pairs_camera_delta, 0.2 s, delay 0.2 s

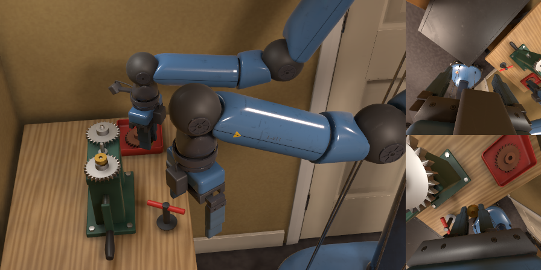R -138 13 1424, -1 73 69, 34 -64 68, 25. L -13 125 960, -1 73 69, -58 -56 59, 94. Base. Camera 1142, 1 -73 -69

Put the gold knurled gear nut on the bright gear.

R: position x=-44 y=-60 z=-74 rotation rx=+0.1 ry=-7.4 rz=-7.3 grip=-25 | L: position x=+0 y=+0 z=+0
